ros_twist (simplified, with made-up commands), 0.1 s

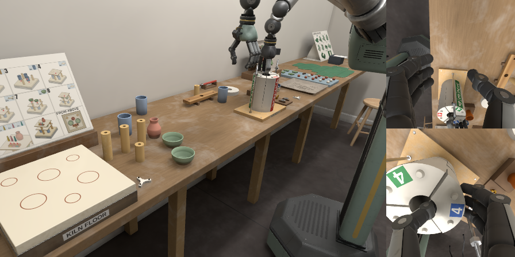R 472 -82 191, 1 -2 -100, 42 -90 2, 34, tips 0 -26 144, 23 24 146, 0 26 147, -23 22 146. L 501 243 302, 0 1 -100, 97 -25 0, 57, tips 0 38 145, 23 -37 147, 0 -36 147, -23 -37 147. Base. Camera 170 1339 536, 40 -81 -44, -89 -46 5

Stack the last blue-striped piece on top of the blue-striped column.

right_twist: {linear: {x: 0.001, y: 0.000, z: -0.008}, angular: {x: 0.00, y: 0.00, z: 0.00}}
right_gripper: {position: 0.019}
right_thumb: {thumb_x: 0.000, thumb_y: 0.000, thumb_z: 0.000}
right_index: {index_x: 0.000, index_y: 0.000, index_z: 0.000}
right_middle: {middle_x: 0.000, middle_y: 0.000, middle_z: 0.000}
right_ring: {ring_x: 0.000, ring_y: 0.000, ring_z: 0.000}
left_twist: {linear: {x: 0.000, y: 0.000, z: 0.000}, angular: {x: 0.00, y: 0.00, z: 0.00}}
left_gripper: {position: 0.057}
left_thumb: {thumb_x: 0.000, thumb_y: 0.000, thumb_z: 0.000}
left_index: {index_x: 0.000, index_y: 0.000, index_z: 0.000}
left_middle: {middle_x: 0.000, middle_y: 0.000, middle_z: 0.000}
left_ring: {ring_x: 0.000, ring_y: 0.000, ring_z: 0.000}
cmd_vel: {linear: {x: 0.000, y: 0.000}, angular: {z: 0.00}}
